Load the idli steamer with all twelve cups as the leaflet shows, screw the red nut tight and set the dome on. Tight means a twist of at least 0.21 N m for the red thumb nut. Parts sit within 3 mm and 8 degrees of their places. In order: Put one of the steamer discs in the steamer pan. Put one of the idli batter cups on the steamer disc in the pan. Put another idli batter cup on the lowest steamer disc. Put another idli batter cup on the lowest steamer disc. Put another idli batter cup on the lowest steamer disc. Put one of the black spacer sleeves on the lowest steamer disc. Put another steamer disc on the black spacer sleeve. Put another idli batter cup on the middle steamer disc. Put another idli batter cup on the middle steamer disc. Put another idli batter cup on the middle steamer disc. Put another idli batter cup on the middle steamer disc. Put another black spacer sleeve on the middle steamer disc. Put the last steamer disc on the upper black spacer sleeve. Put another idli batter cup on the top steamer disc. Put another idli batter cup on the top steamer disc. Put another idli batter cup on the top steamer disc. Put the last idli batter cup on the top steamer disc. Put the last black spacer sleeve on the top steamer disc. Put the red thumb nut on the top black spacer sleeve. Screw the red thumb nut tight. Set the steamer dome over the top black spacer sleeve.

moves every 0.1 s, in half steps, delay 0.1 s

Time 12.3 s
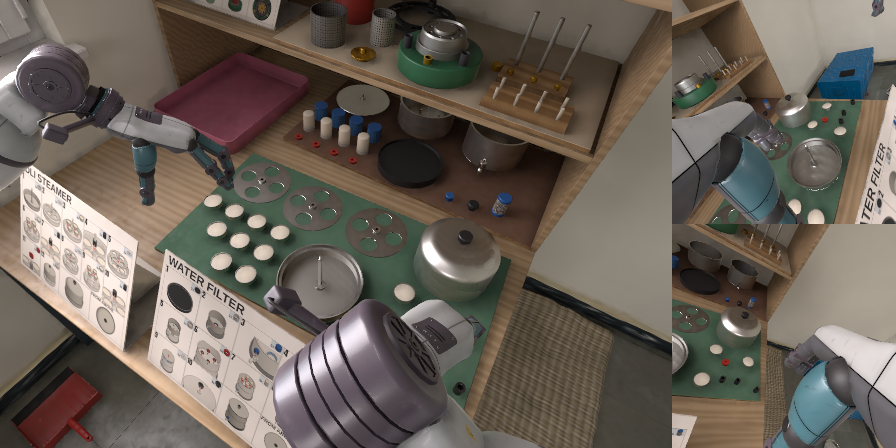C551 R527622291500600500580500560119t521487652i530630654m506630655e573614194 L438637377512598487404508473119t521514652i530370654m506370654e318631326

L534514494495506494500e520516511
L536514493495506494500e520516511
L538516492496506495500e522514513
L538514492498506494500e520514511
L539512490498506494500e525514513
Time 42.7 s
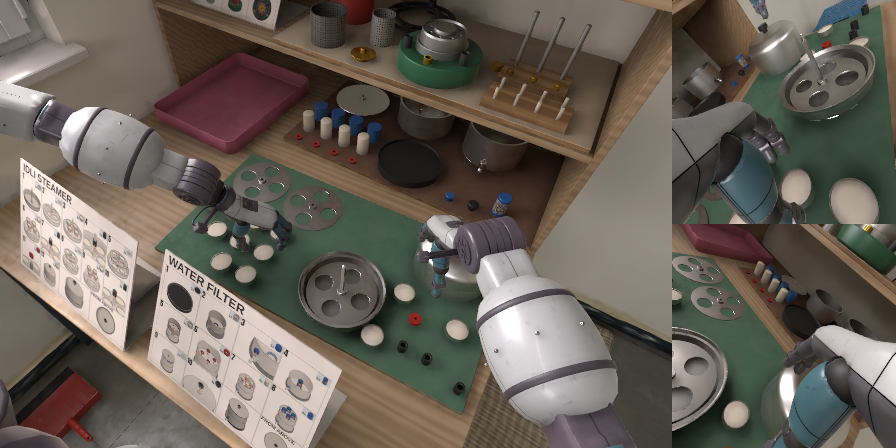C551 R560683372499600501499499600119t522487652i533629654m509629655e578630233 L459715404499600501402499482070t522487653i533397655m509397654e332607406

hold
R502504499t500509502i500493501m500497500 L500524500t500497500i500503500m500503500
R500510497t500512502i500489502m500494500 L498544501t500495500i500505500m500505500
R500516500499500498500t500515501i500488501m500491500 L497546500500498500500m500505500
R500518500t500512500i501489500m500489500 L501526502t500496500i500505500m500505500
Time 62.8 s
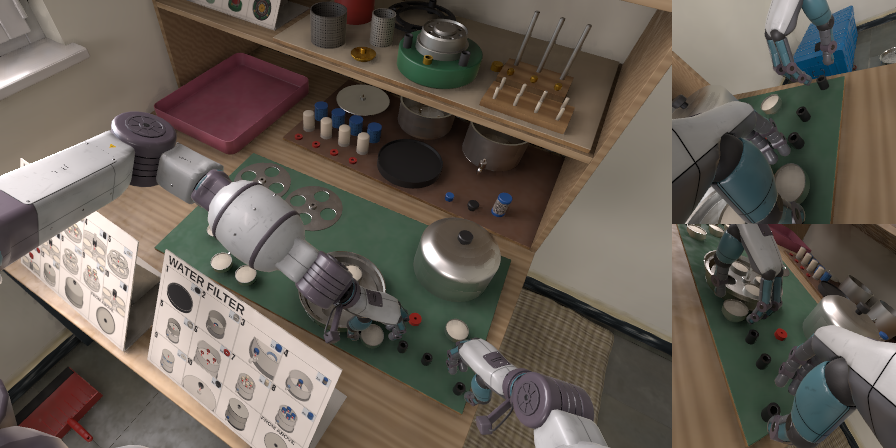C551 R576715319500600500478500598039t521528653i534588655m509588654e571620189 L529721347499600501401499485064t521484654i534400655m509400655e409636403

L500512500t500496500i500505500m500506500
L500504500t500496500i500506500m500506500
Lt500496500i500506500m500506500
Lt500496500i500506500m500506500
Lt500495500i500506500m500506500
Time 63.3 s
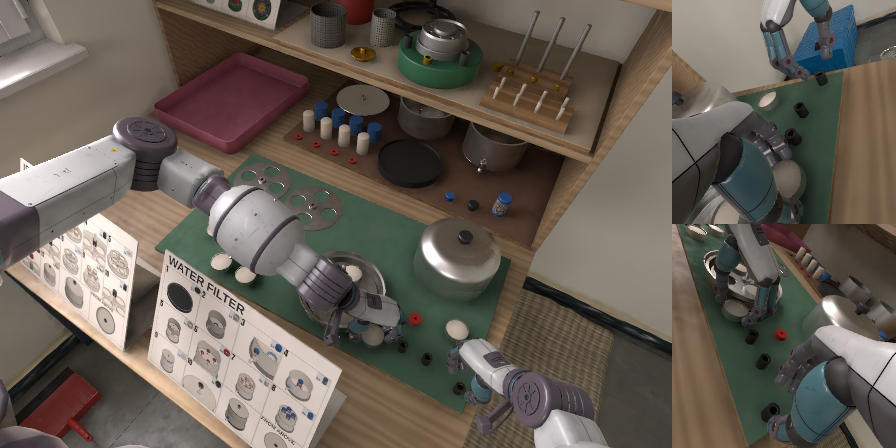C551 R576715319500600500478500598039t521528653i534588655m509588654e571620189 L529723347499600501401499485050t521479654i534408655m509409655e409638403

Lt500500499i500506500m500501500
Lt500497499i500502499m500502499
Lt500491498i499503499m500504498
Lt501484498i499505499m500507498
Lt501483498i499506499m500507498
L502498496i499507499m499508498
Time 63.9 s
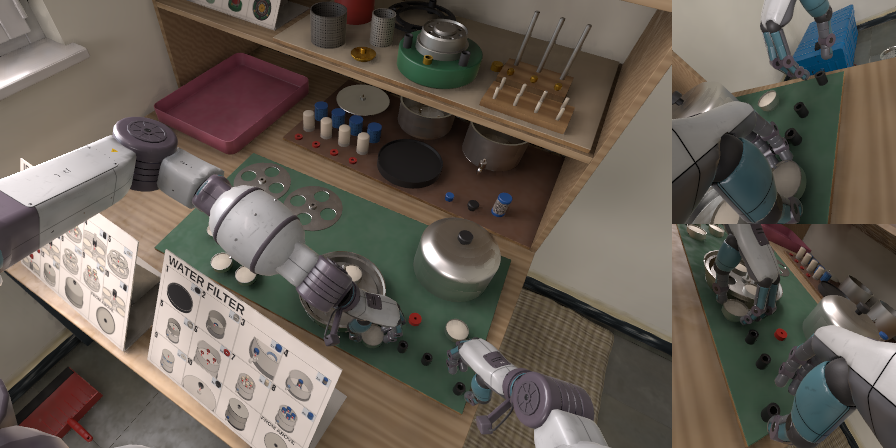C551 R576715319500600500478500598039t521528653i534588655m509588654e572620189 L529723347499600501401499485047t521478653i534412655m509411655e409638403

L503498492
L505496490e511494498
L505494493
L503484497
L502470499
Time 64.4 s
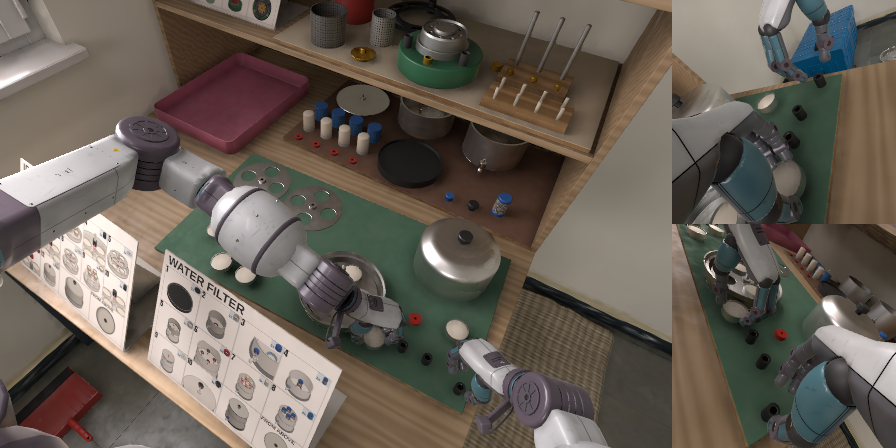C551 R577715319500600500478500598039t521528653i534588655m509588654e571620189 L530722345499600501401499485046t521477653i534411655m508411655e410637402

L500442500500506500500
L496422501500514500500e496436520
L480424514500524500500
L465444527501532502500
L450470537498536501500
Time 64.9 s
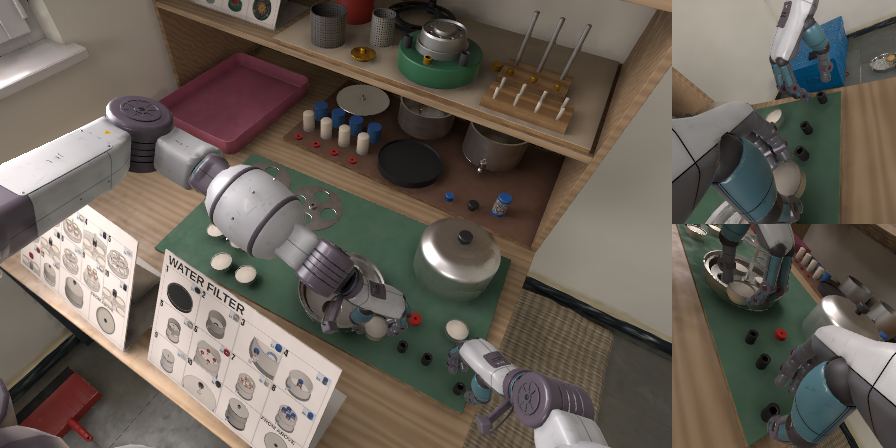C551 R577715319500600500478500598039t521528653i534588655m509588654e572620189 L528707347500600502400500497046t521477653i534411655m508411655e406623408

L443488544498538501500
L437504546498538501500e438442519
L437510546498538501500
L440516546498538501500
L444524543498536501500
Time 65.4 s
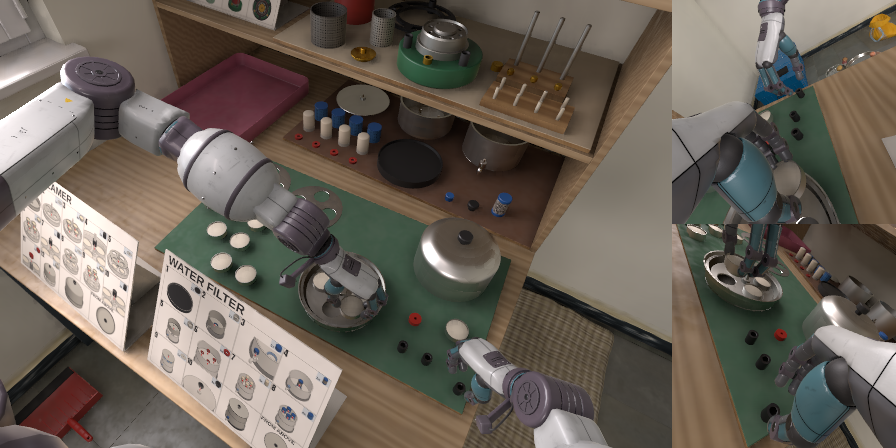C551 R577715319500600500478500598039t521528653i534588655m509588654e571620190 L515705357500600502404500527046t521477653i534411655m508411655e393611412

L458528534498530501500
L474528522498522501500
L488522510498514501500
hold
hold
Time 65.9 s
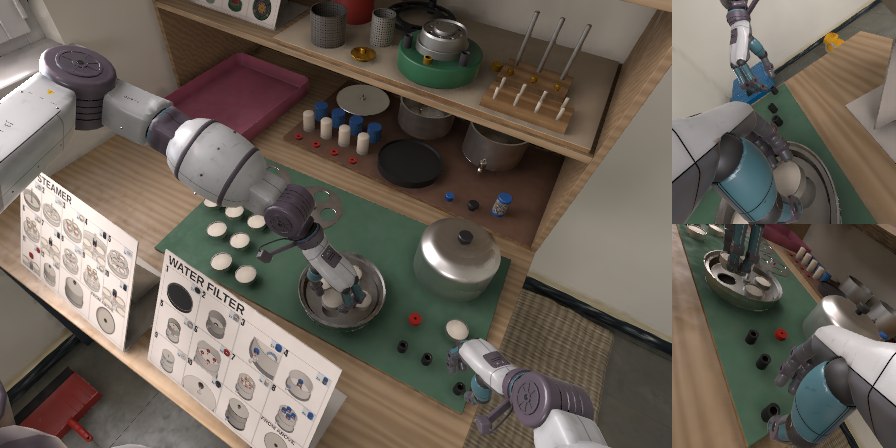C551 R576715319500600500478500598039t521528653i534588655m509588654e571620190 L505711364501600501413500549046t521477653i534412655m508411655e386609413

hold
hold
hold
L498498501
hold
Lt500485498
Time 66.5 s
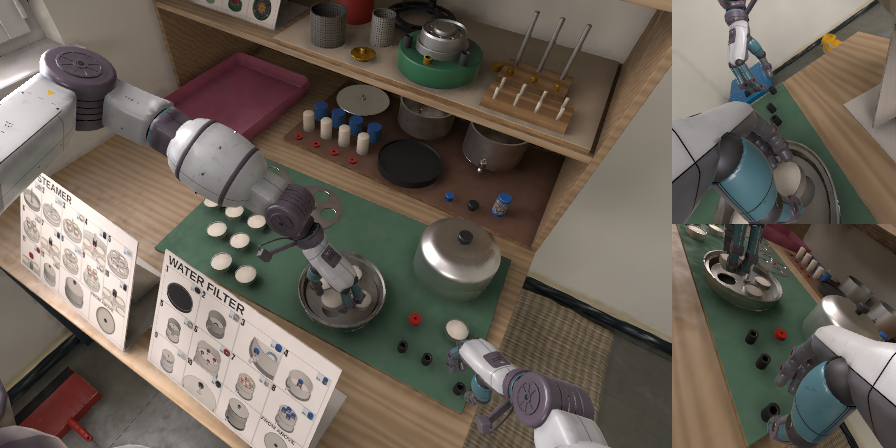C551 R577715319500600500478500598039t521528653i534588655m509588654e571620190 L505711364500600501413500549046t521477653i534412655m508411655e386609413

hold
hold
L500524500501500502500e510506499
L500546500e514518498
L500548500e511524498
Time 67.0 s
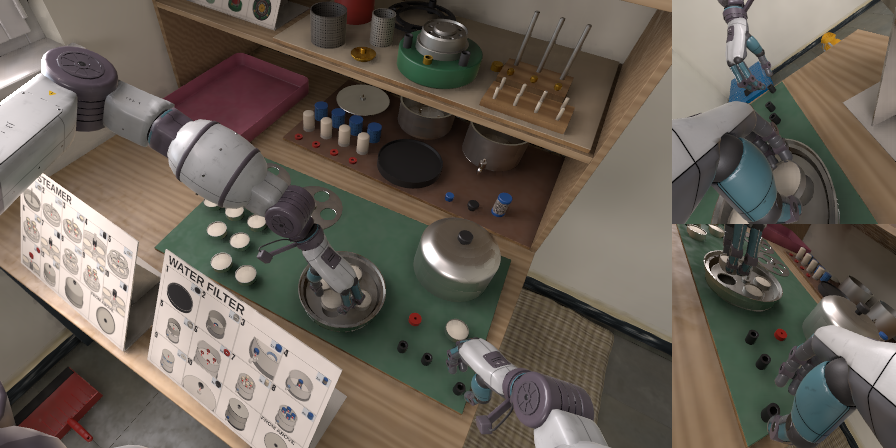C551 R576715319500600500478500598039t521528653i534588655m509588654e571620189 L505716364499600501413499549046t521477653i534412655m508411655e388611413

L501532502e506518498
L500518500
L499512498
hold
L500502500
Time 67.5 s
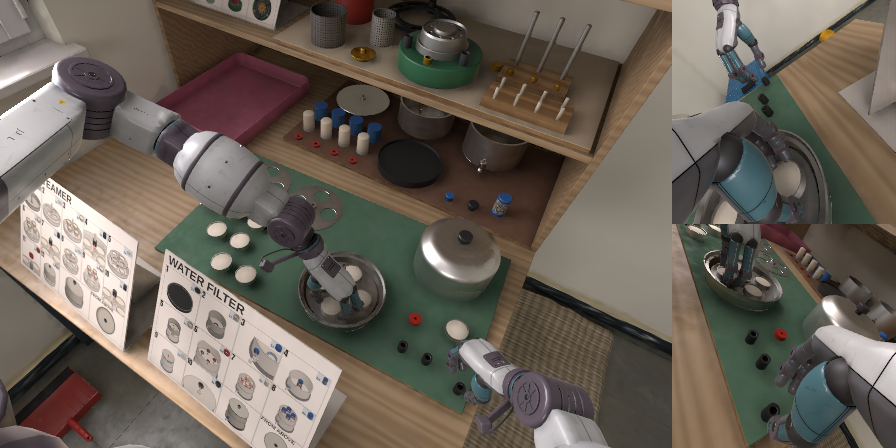C551 R576715319500600500478500598039t521528653i534588655m509588654e571620189 L505721364500600501413499549046t521477653i534412655m508411655e389614412

hold
hold
R500524497t500504500i500496500m500497500 L500502500t500492499i500504499m500504499
R502546496501500502500t500505500i500495500m500495500 Lt499500500i500501500m500501500
R502548496t500505500i500495500 Lt500501500i500499500m500499500
R502528499t500504500i500494500m500495500
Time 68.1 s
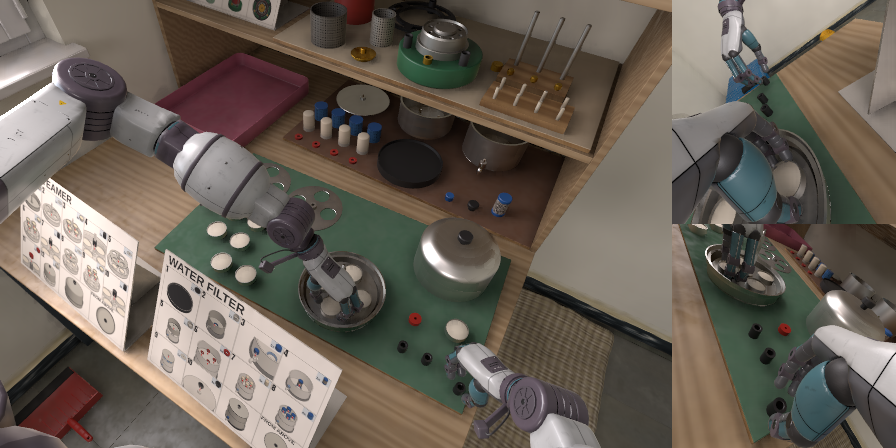C551 R577722318499600500478500598030t522533653i534583655m509583654e571623191 L505721364500600501413499549048t520479654i534411655m508410655e389614412

R500512500t500504500i500495500m500495500 Lt501500500i500498500m500499500
Rt500504500i500494500m500495500 L498498501t500501500i500498500m500498500
Rt500504500i500494500m500495500 L500484500t500504500i500494500m500494500
Rt500504500i500494500m500495500 L503466503500498500500t500507500i500488500m500490500
Rt500504500i500494500m500495500 L517450523497490500500t500505500i500491500m500493500
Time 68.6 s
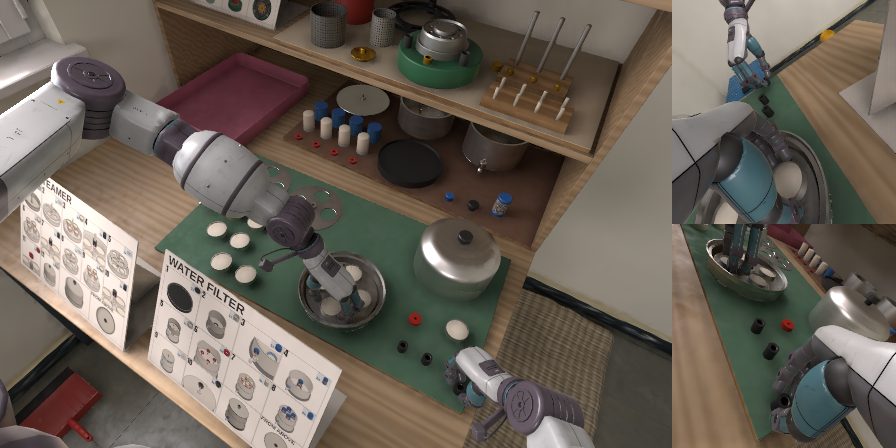C551 R577724318499600500478500598017t522538653i534574655m509576654e571624191 L505718365500600501413499549058t521483654i534404655m508404655e388612412

Rt500505500i500494500m500495500 L532446546494482500500t501501500i500496500e500472503
Rt500502499i499498499m500499499 L546462572494476500500e508482501
Rt500507498i499497499m500498499 L547484589494474500500e510498499
Rt501511497i499496498m500496498 L522500597494474500500t500499500e487510500
R500498500t501512497i499495498m500495498 L494502603494474500500e463508503
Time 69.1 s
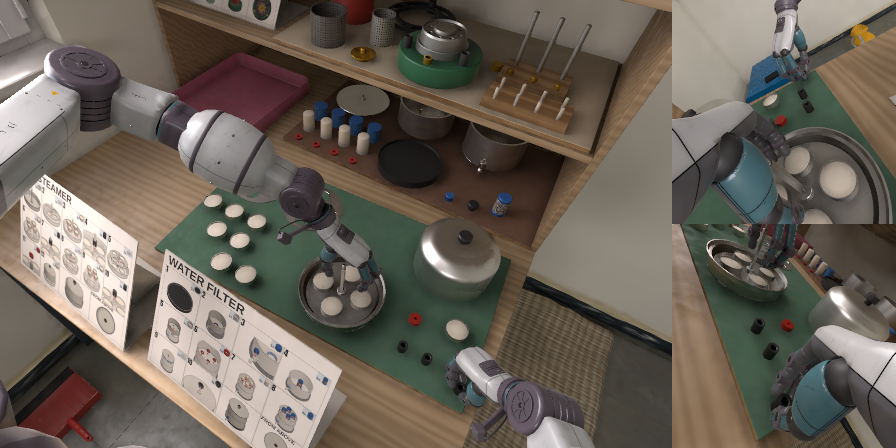C551 R577724318499600500478500598013t521540653i534572655m509574654e571624191 L514710382500600496405501531063t521484653i534400655m509400655e388610413

R500486500t502513497i499494498m499494498 L468500604496474498500e446504504
R494474502 L453502601496472498500e437502504
R473460523 L444502598494472500500e433502502
R448452547t502511497i498493498m500495498 L443500594494474500500e433500499
R433452563 L439502592494474500500e435500498
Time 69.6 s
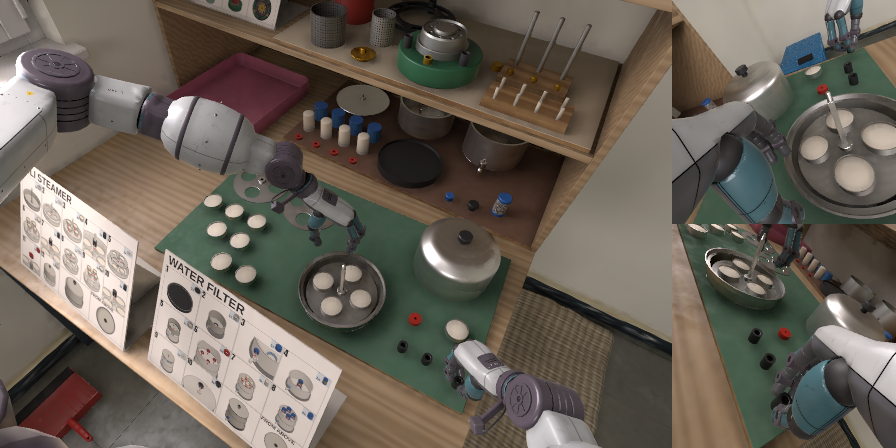C551 R573717321499600500478499598010t521542653i534572655m508573654e572622191 L504710406502600492400502509063t521484653i534400655m509400655e376611413

R430454566 L438504593496474498500e436500497
R427456565 L435502590494474500500e438500495
R427456565500498500500 L434502586494474500500e442500494
R428458564 L434500586494474500500e444500493
R430458566 L432502587494474500500e448500492
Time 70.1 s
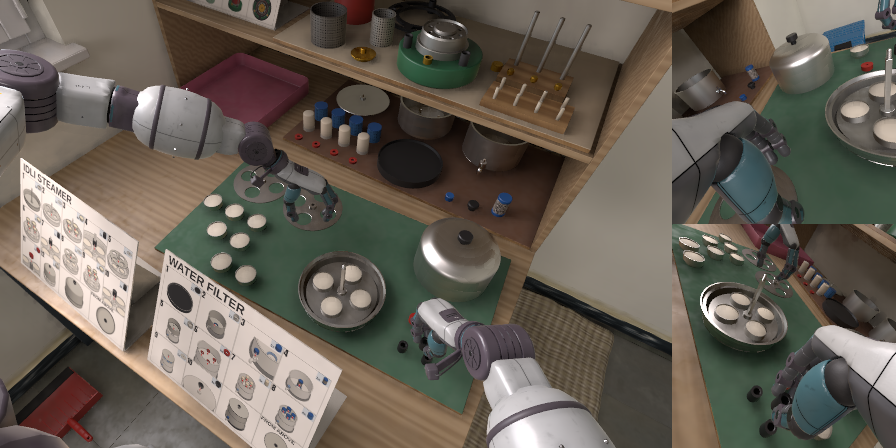C551 R555706338499600500478500597011t521542653i534572655m509573654e574626201 L488711429505599487401503485063t521484653i534400655m509400655e359611412

R430458566 L431502588494472500500e450500491
R428456567 L431502586496472498500e455500491
R427460565 L431504586494474500500e457502490
R427460565 L431504586494474500500e464504492
R427462565e502514585 L431506586496474501500e468504490
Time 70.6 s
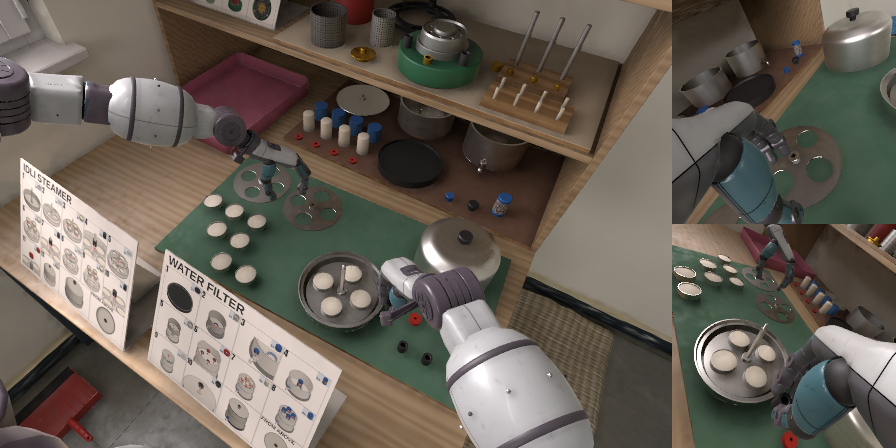C551 R534694357499600500478500597011t521542653i534572655m509573654e577632224 L468711453510598483408502460063t521484653i534400655m509400655e345612409

R427462568e499510591 L431508586496474501500e472504492
R427464568 L431510586494474500500e478506493
R427470565 L433516581494474500500
R439482555 L445518568497478500500
R456494541 L462520548498484501500
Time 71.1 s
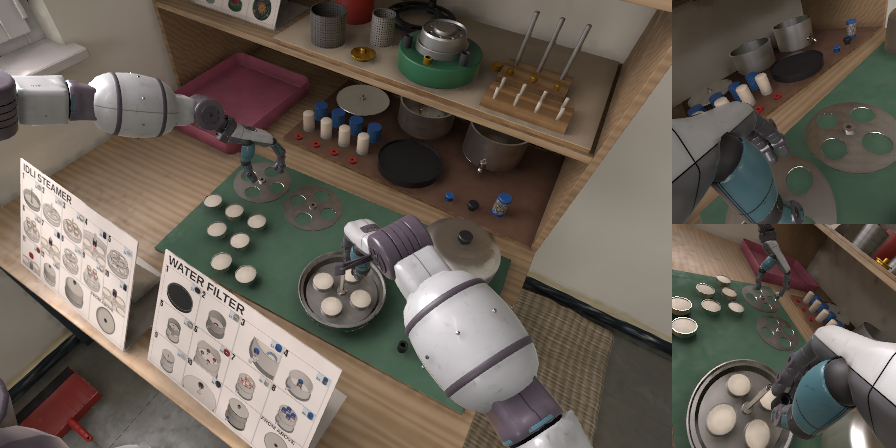C551 R517686373499600500478500597011t521542653i534572655m509573654e576635243 L452714472514597480419500442063t521484653i534400655m509400655e340614408

R477504520 L481514524500490500500
hold
hold
hold
L500502500
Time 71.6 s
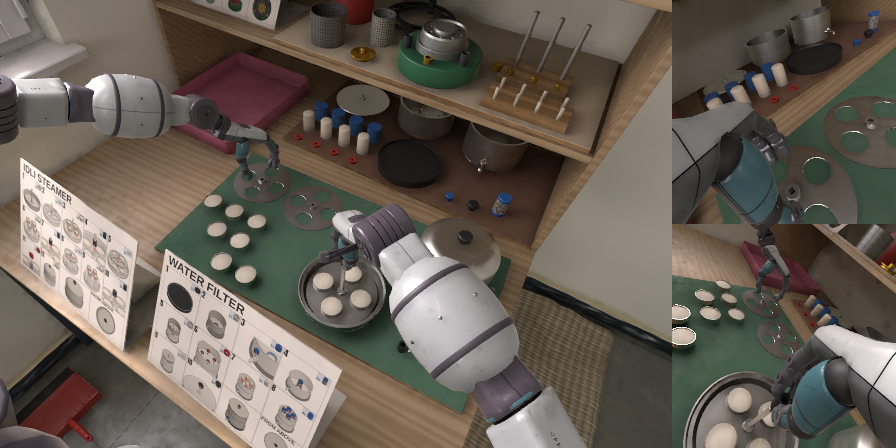C551 R513686376499600500478500597011t521542653i534572655m509573654e574637250 L449716477515597481423499437063t521484653i534400655m509400655e340616407

hold
R500502503
R497506503500500497500
R497510503
R497510503
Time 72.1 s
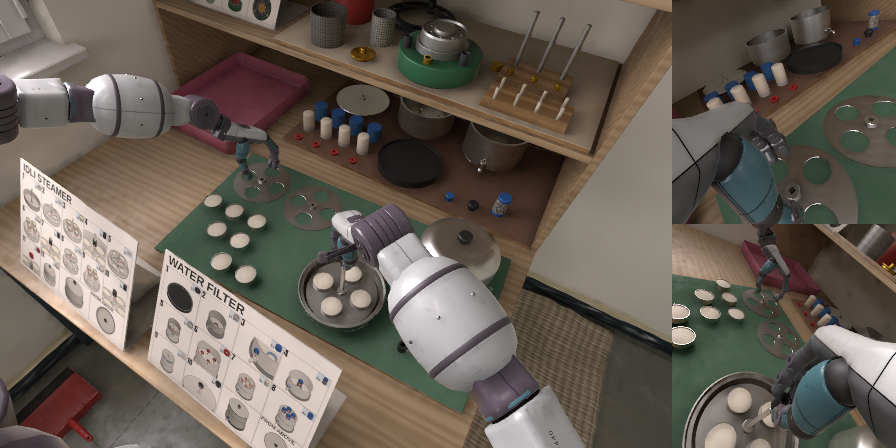C551 R512687377500600500478500597011t521542653i534572655m509573654e574638251 L449716477515597481422499437063t521484653i534400655m509400655e340616407

R498510501
R500512500
R500512500
R500512500
R500512500
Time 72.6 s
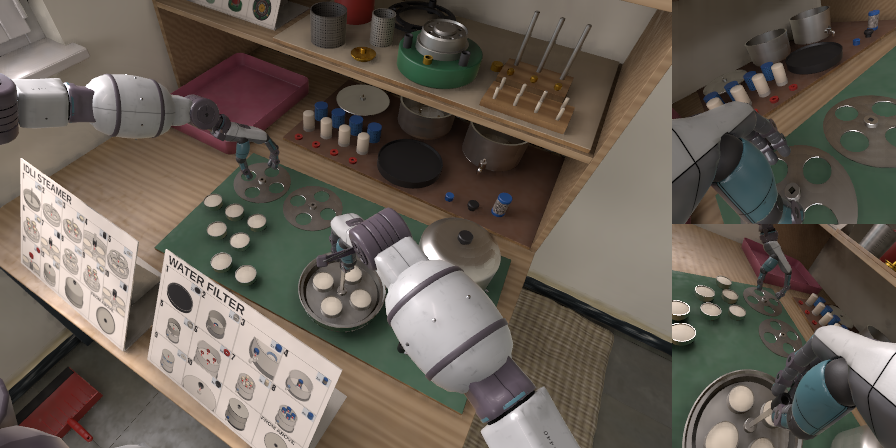C551 R512690377500600500478500597011t521542653i534572655m509573654e574639251 L449716477515597481422499437063t521484653i534400655m509400655e340616407

R500512500
R500512500
R500512500
R500510500t503511497i499492497
hold
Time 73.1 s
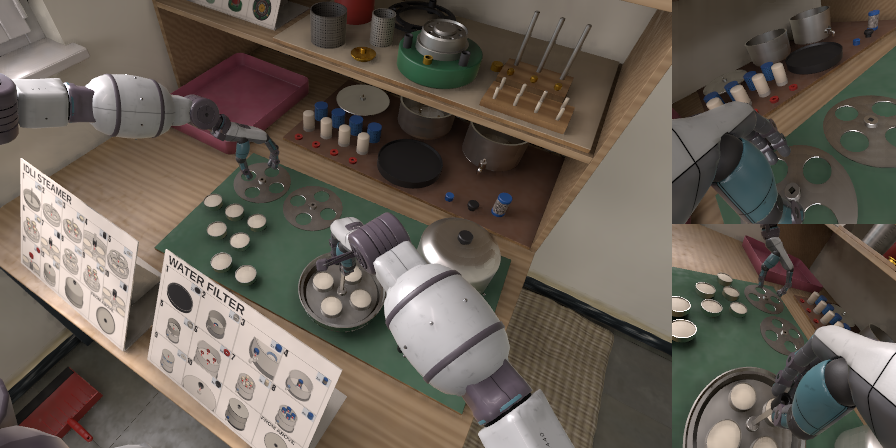C551 R512693377500600500478500597010t521541653i534572655m509573654e573641251 L449716477515597481422499437063t521484653i534400655m509400655e340616407

hold
hold
R500520500e499502498
R500544500e496512498
R500572500e490526495
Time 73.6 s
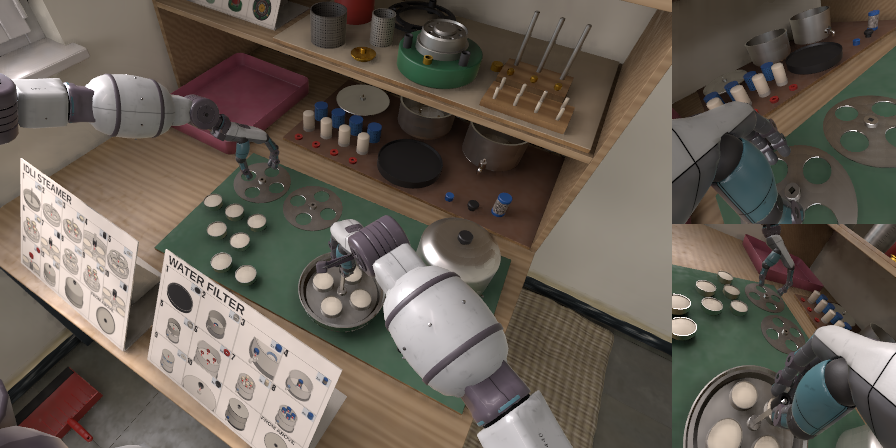C551 R512697377500600500478500597010t521541653i534571655m509573654e573642250 L449716477515597481422499437063t521484653i534400655m509400655e340616407

R500584500
R500578500
R500560500
R500536500
R500518500
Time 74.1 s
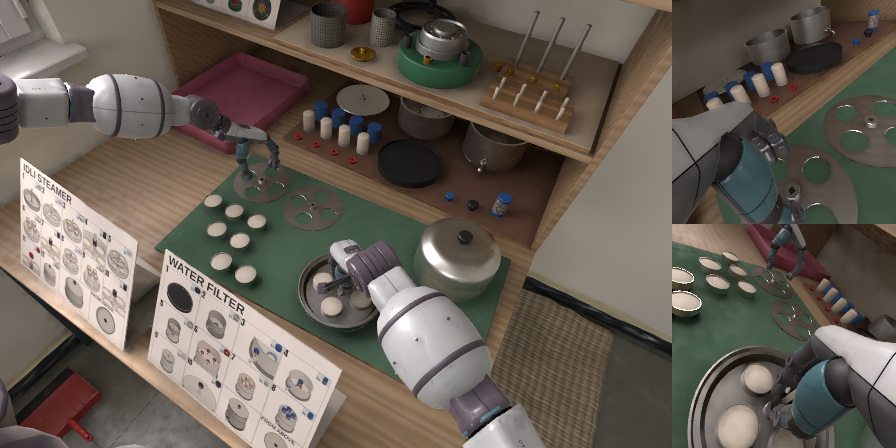C551 R512714377500600500478500597010t521541653i534571655m509572654e570649249 L449716477515597481422499437063t521484653i534400655m509400655e340616407

R500508500
hold
hold
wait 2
Lt500503501i499496501m500506497
Lt500512501i495486501m499526485
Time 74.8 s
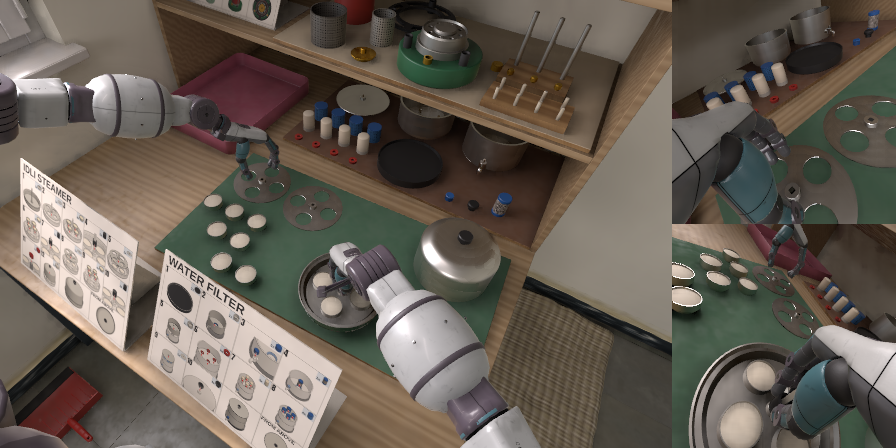C551 R512715377500600500478500597010t521541653i534571655m509572654e570650249 L449716477515597481422499437063t521484653i534400655m509400655e340616407

Lt500522500i494479500m499541462
Lt501521499i493477498m500536452
Lt500519497i493487498m501519459
Li494492498m501505475
hold
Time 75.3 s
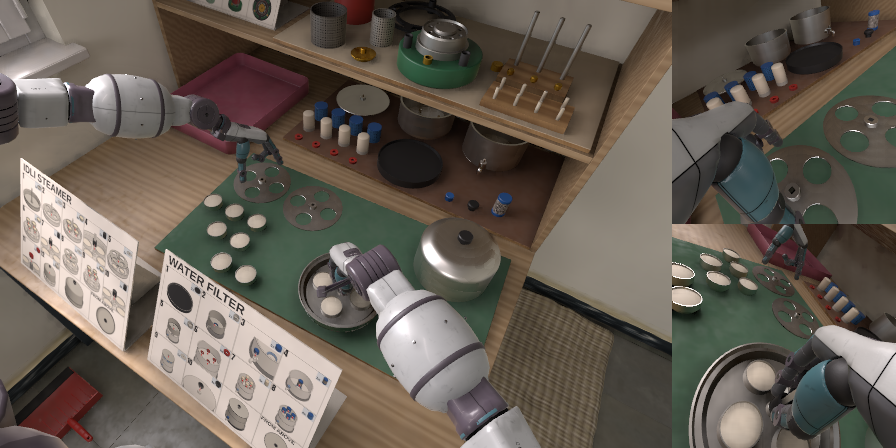C551 R512715377500600500478500597010t521541653i534571655m509572654e570650249 L449716477515597481422499437079t522508653i526373654m508445605e340616407

Lm500500495
hold
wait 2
Rt502508498i498495498m500498499 L500502500t500492502i499503501
R500502500t501502500i500499500m500499500 L502506499t500489502i499506501
Rt500499500i500501500m500501500 L502510499t500486501i500509501
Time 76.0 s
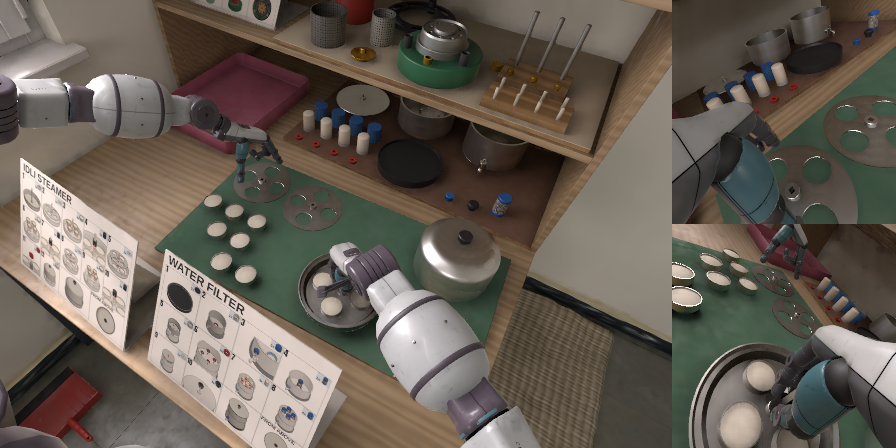C551 R512715377500600500478500597011t521541653i534571655m509573654e570650249 L449717477515597481422499437080t521510653i521375654m508446593e340616407

L500510500t500488500i500509500
Rt500499500i500501500m500501500 L501510502t500490500i500506499
R500498500m500501500 L501510502t500491500i500503498
R502486499t500496500i500504500m500504500 L500512500t500491499i500504499
R512472495t500493500i500511500m500509500 L498512501t501490493i500506500
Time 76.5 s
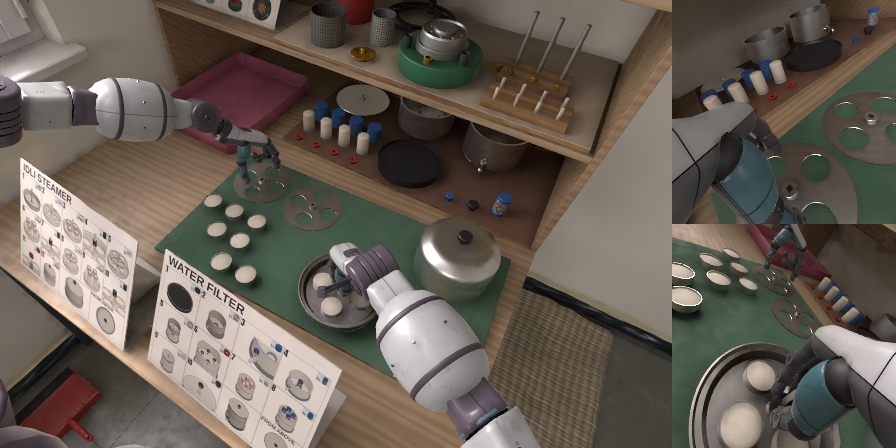C551 R512715377500600500478500597016t521538654i535574655m509575654e570649249 L449720477515597481422499437053t522491653i522389655m508446593e341618407

R545472485t500491500i499513500m500511500 L500512500t502489486i500509496
R580484473t500490500i499512500m500511500e522462452 L500510500t502490483i501510491
R599494465t500489500i499510500m500511500 L502508499t501494487i501509487
R603496464t500489500i500510500m500511500 L503506500501502502500t501494492i503508484
R602496465t500489500i500511500m500511500 Lt500494497i502509489
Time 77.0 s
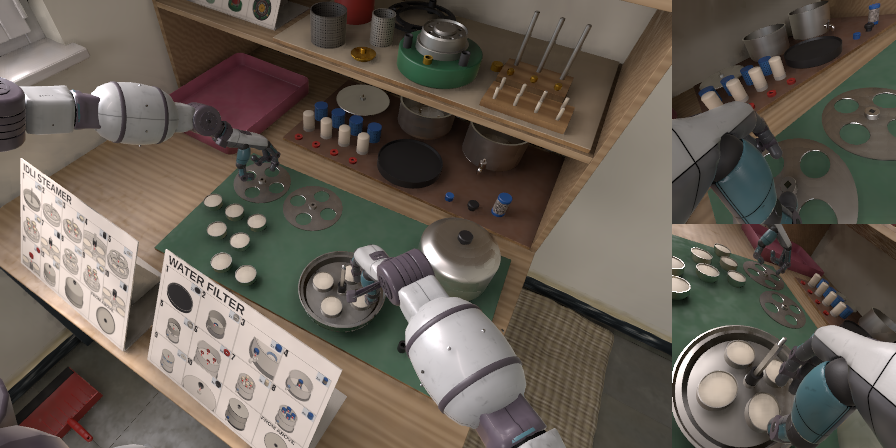C551 R529711371501600500477500597045t521525654i534590655m509590654e574643241 L449722477514597481422499437032t524477635i523403644m508446593e341619407

R602496465t500489500i500511500m500511500 L500502500500500500500t500497498i500500501
R602498465498502501500e509468452 L500500500t500496499i499500504m500500498
R602500465t500496500 Lt500502500i500501498m500500499
R602502465 Lt500500501
R599506465 Lt500500501m500500501
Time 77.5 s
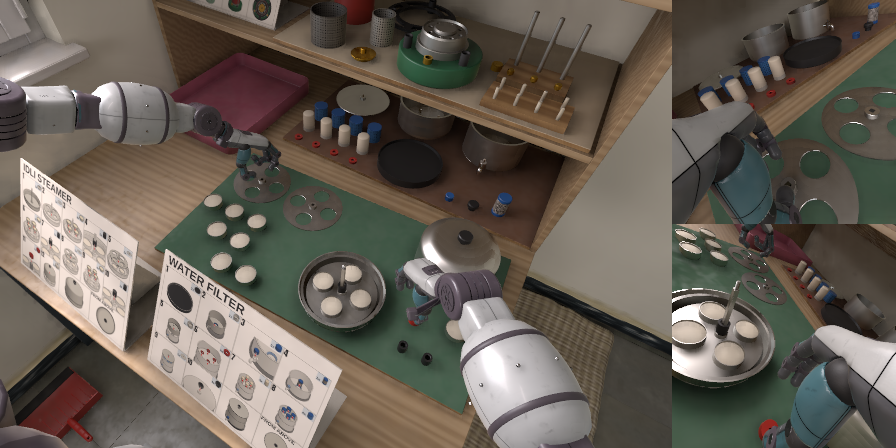C551 R558710361500600500478500598070t521513654i534602655m509603654e576634225 L449722477514597481422499437025t524473633i524409636m508446592e342620407

R600508466 Li500502499
R598510466e501488473 Lt500499499i500503499
R580518473e500492482 Lt501497499i501505499m500500497
R555522482 Lt500501500i500501500m501500500
R528518492 Lt500498500i500502500m500500499
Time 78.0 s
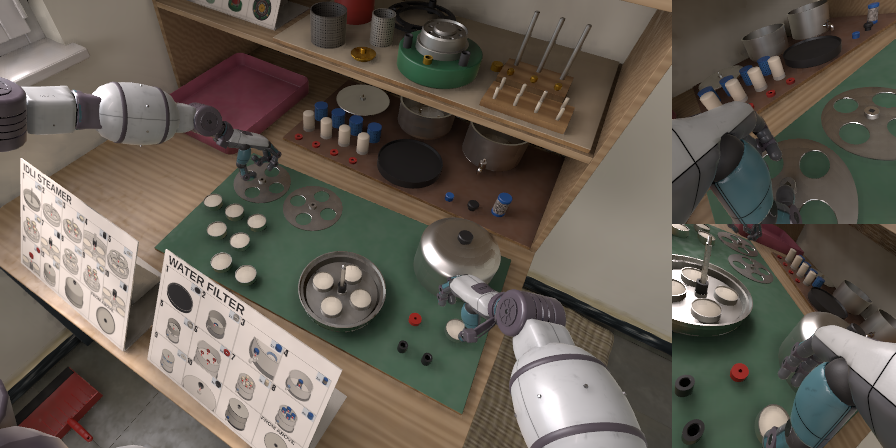C551 R580714353499600500478500598070t521513654i534602655m509603654e576633219 L449722477514597481422499437021t524471633i525413635m508446591e342620407

Lt500501500i500499500m500500502
Li500499500
R499498498 Lm500500501
hold
hold
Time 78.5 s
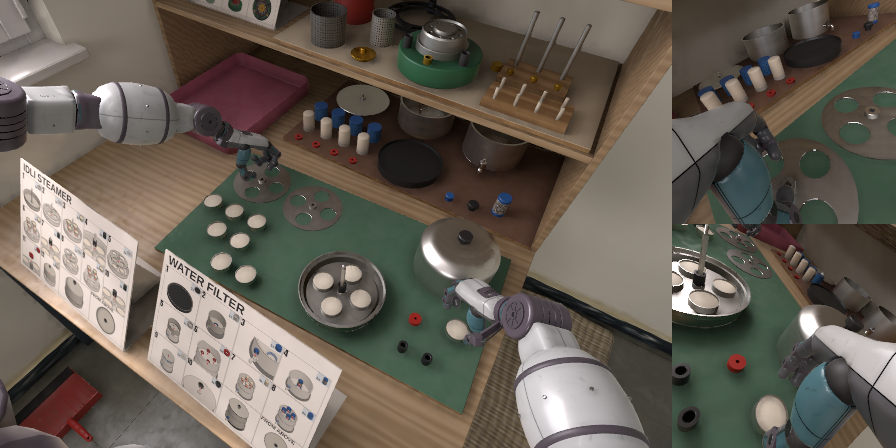C551 R581714353500600500478500598070t521513654i534602655m509603654e576633219 L449722477514597481422499437022t524471633i525412635m508446593e342620407

hold
L502500499
R500500500
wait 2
L497522500t500497500i500503500e506506500
L496542498503500500500t500495500i501505500e507518499
L497546497e510522499
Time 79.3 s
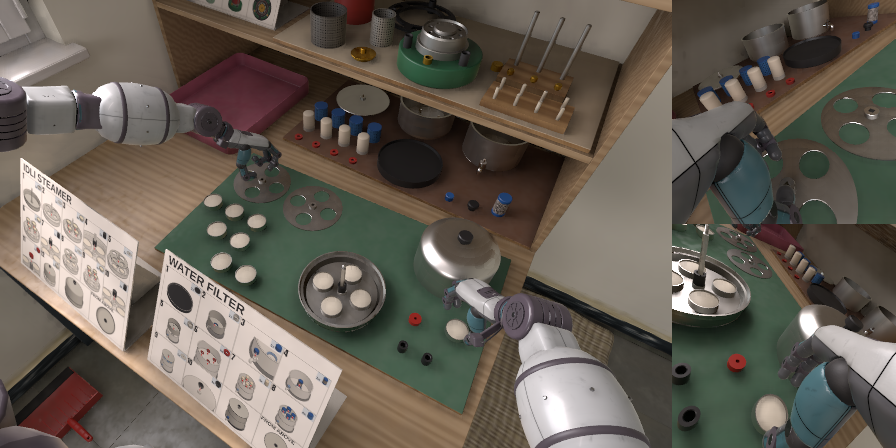C551 R581714353500600500478500598070t521513654i534602655m509603654e576633219 L449725477514597481422499437020t524470633i525414635m508446593e343621408

L500530500i501504500e507516499
Li500504500e504508499
L499506498t500499500i500504500
Lt500498500i500504500
Lt500497500i501504500
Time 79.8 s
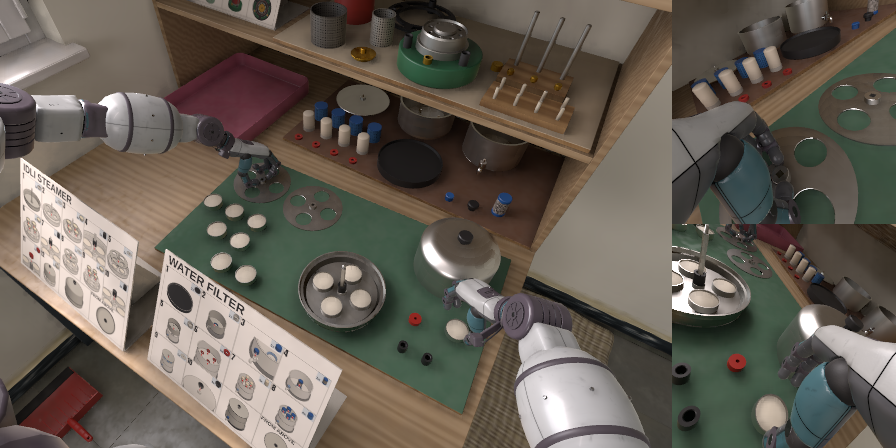C551 R581714353500600500478500598070t521513654i534602655m509603654e576633219 L449730477514597482422500437013t524466633i526420635m508446593e344623407

Lt500496500i501504500
Li501504500
Lt500501500i499500500
Lt500497498i500503498m500500498
Lt501493497i501507497m500501496
L500498500t501489496i502510496
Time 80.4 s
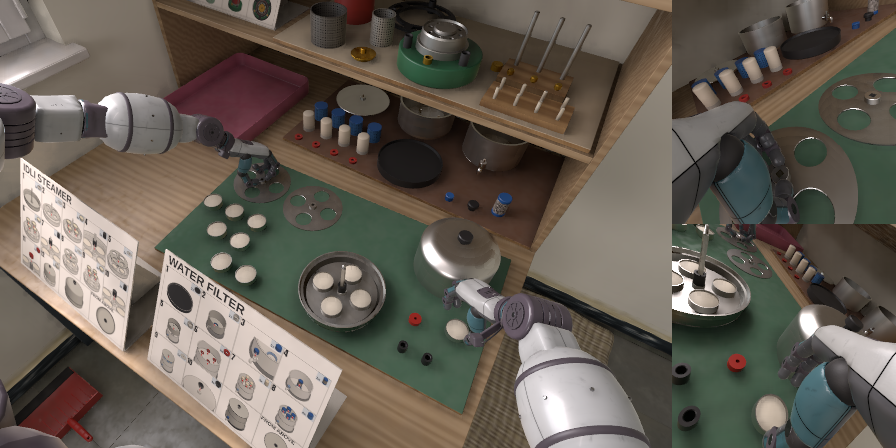C551 R581714353500600500478500598070t521513654i534602655m509603654e576633219 L449730477514597482422500437009t524464633i526424635m508446593e344624407

L500484500t501491496m500500496
L503470495t501489496i502510496m500500496
L521458463i502511495m500500496e492458507
L542454429m500500496e494438508
L557452409m500500496e503432510
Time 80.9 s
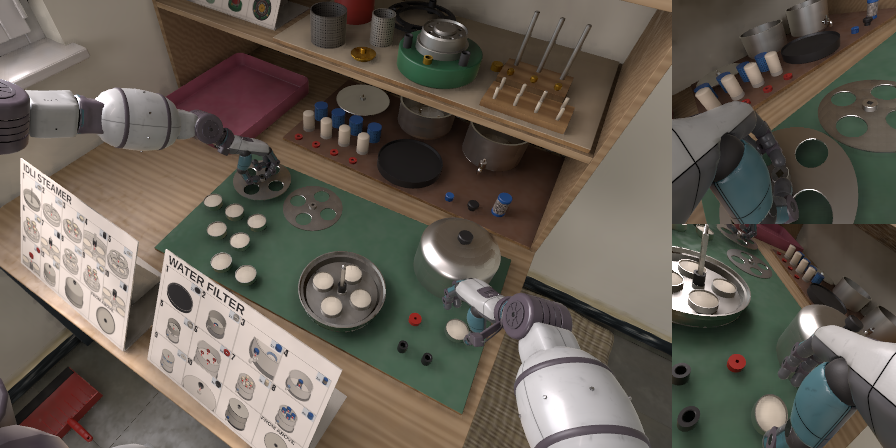C551 R581714353500600500478500598070t521513654i534602655m509603654e576633219 L450726474514597482422500437006t524462633i527425635m509446586e342619408

L557456406e511436509
L558458408m500500496e514444507
L557460406497502500500e512458505
L557460406e511476504
L557460406m500498498e507490502
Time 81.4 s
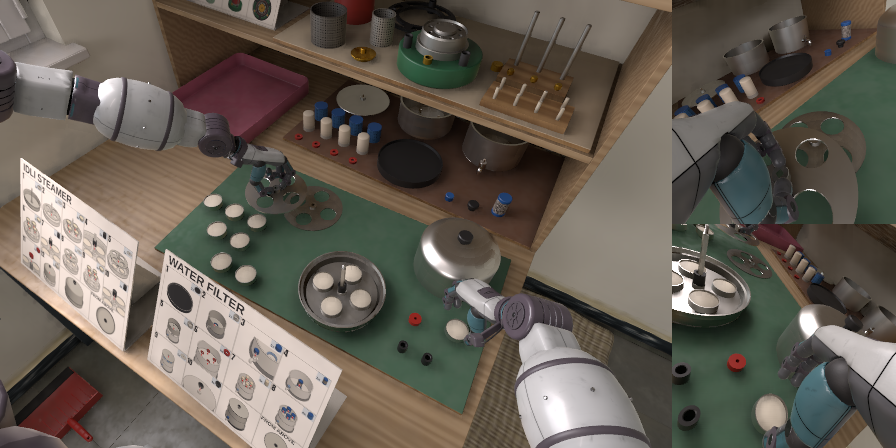C551 R581715353500600500478500598070t521513654i534602655m509603654e576633219 L467713448514597483422500438006t524462633i527425635m509446580e344603410

L557458406e510496502
L557460406e514500504
L557460406e521500506
L557460406e526502506
L558460408e535500507
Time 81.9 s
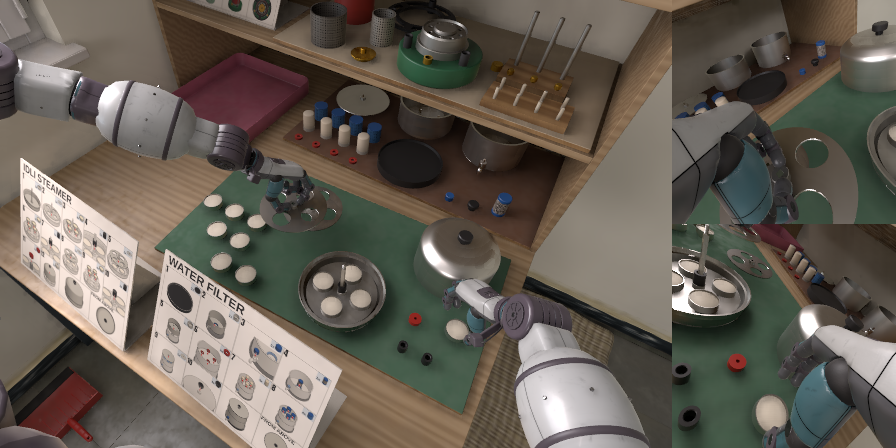C551 R581715353500600500478500598070t521513654i534602655m509603654e576633219 L480704426514597482422500438007t524462633i527425635m509444578e347603410

L558462405e542496509
L558466405e550498509
L558466405e555500508
L558466405e562500508
L558472405e569502507
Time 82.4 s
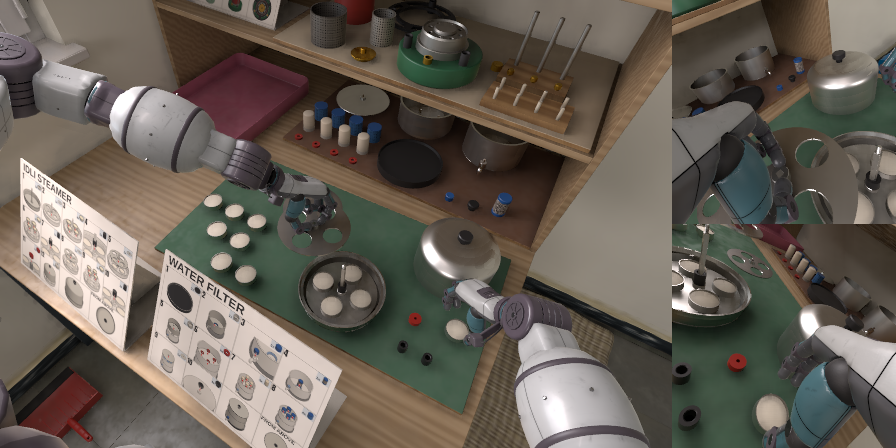C551 R581714353500600500478500598070t521513654i534602655m509603654e576633219 L495694402514597482422500438007t524462633i527425635m509444578e358603412

L560482404e576508506
L558488405e581510502
L545508427e568520499
L531522450e548522498
L512522477e527518498
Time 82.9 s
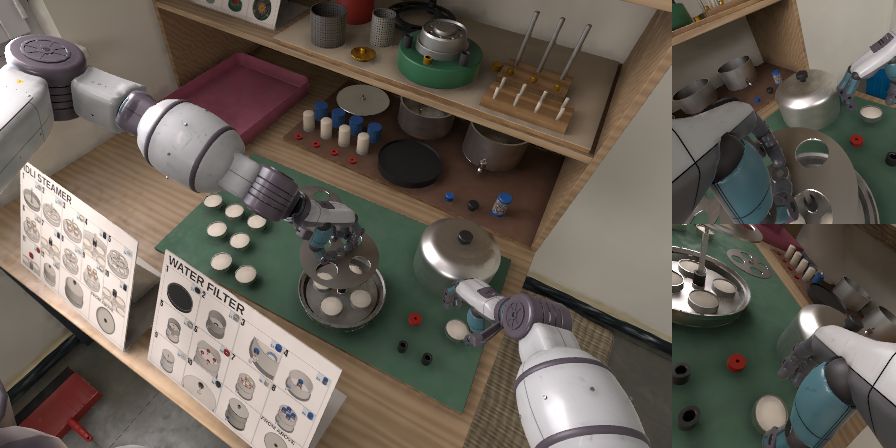C551 R581714353500600500478500598070t521513654i534602655m509603654e576633219 L510690379514597482422500438007t524462633i527425635m509444578e377605413

L505506493
hold
hold
hold
L498502501502496499500
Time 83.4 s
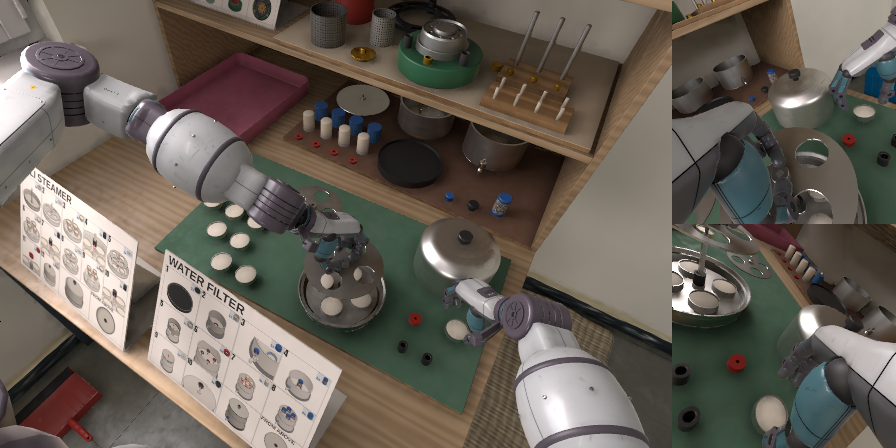C551 R581714353500600500478500598070t521513654i534602655m509603654e576633219 L511693376514597482422500438007t524462633i527425635m509444578e380607413

L500502503502492499500
L500504506503492500500
L501504504504492499500
L501506502
L500508500
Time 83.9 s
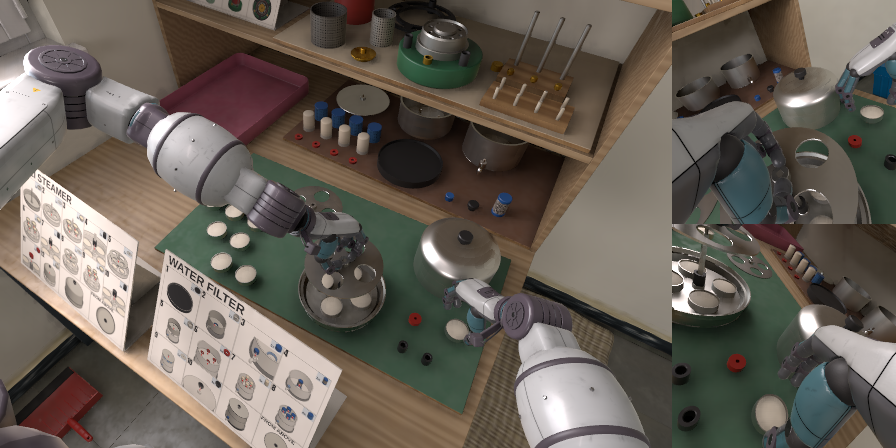C551 R581714353500600500478500598070t521513654i534602655m509603654e576633219 L511694377516598485426502433007t524462633i527425635m509444578e381610413

L501510502
L500512500
L500512500
L500512500
L500512500
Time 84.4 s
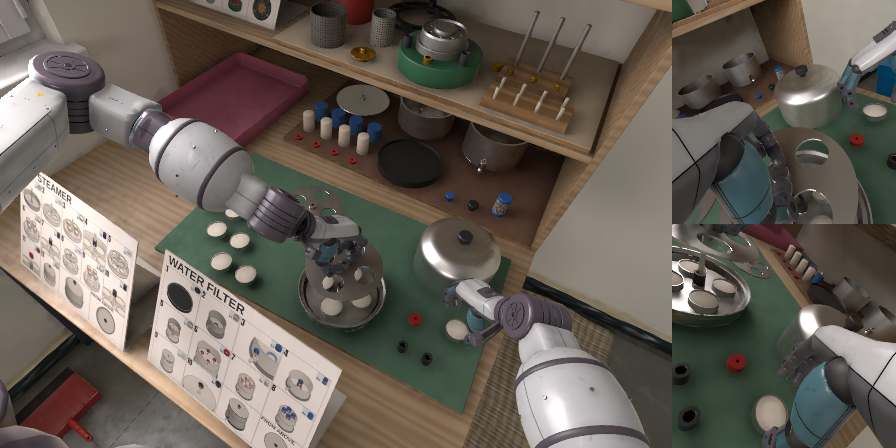C551 R581714353500600500478500598070t521513654i534602655m509603654e576633219 L511697377516598485426502433007t524462633i527425635m509444578e381612413

L500510500e504500499
L500510500
L500508500
L499508498
hold
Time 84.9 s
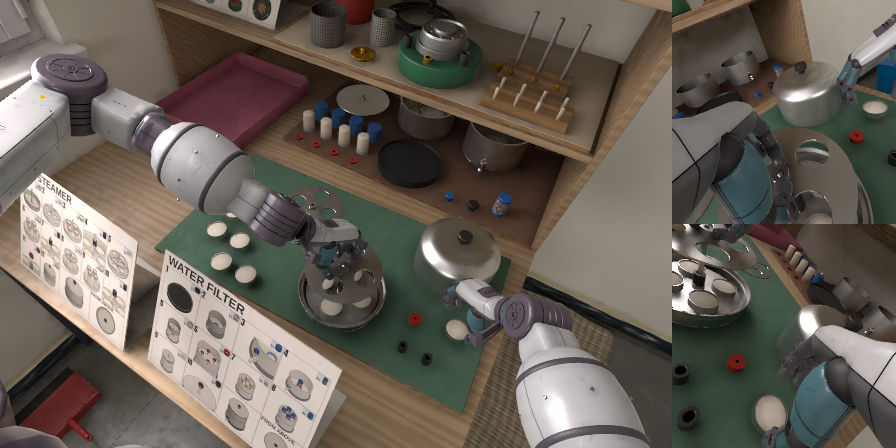C551 R581714353500600500478500598070t521513654i534602655m509603654e576633219 L512699377516598485426502433007t524462633i527425635m509444578e382613413

hold
L500500500
L500502500
L500516500t502490496
L500532500500498500500
L500552500e507530496
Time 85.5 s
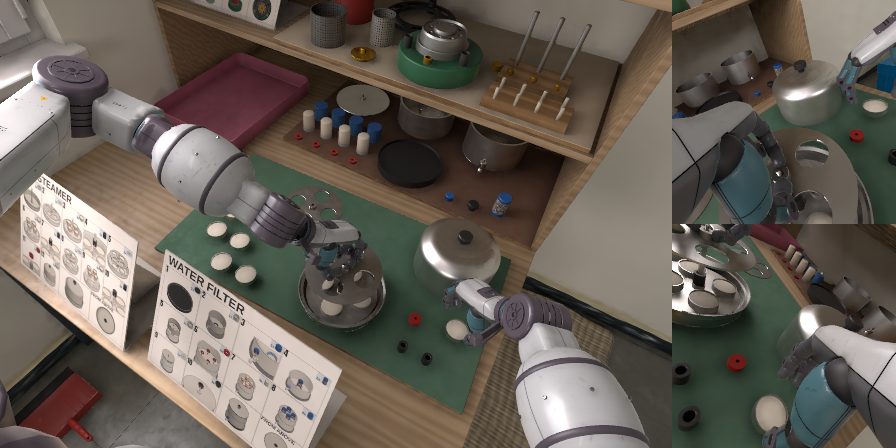C551 R581714353500600500478500598070t521513654i534602655m509603654e576633219 L512702377516598485426502433007t524462633i527425635m509444578e382615412

L500560500
L500556500
L500542500500498500500
L500526500
L500516500
